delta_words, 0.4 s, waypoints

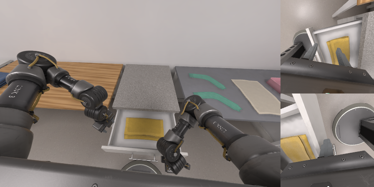R 166 741 91, 1 99 17, -7 17 -98, 0. L -199 578 243, 0 100 9, 50 -8 86, 61. Base. Head 5 48. Camera 827, 0 74 67, 100 0 0

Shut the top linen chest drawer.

R down 8 away 3 tipaway 0 L left 1 tipaway 0 B500500500 E501500
